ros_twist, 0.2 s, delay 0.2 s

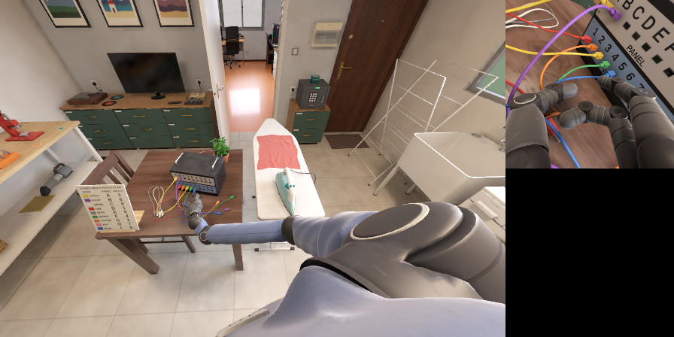R 912 -91 804, 90 -13 -42, 10 -87 49, 9, tips 0 -33 170, 15 22 178, -15 -25 119. Base. Camera 126 -49 1736, 61 -39 -69, -54 -84 0

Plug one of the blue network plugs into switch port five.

twist: {linear: {x: -0.001, y: -0.002, z: 0.001}, angular: {x: 0.00, y: 0.00, z: 0.00}}
gripper: {position: 0.008}
thumb: {thumb_x: 0.000, thumb_y: 0.000, thumb_z: 0.000}
index: {index_x: 0.000, index_y: 0.000, index_z: 0.000}
middle: {middle_x: 0.000, middle_y: 0.000, middle_z: 0.000}
cmd_vel: {linear: {x: 0.000, y: 0.000}, angular: {z: 0.00}}
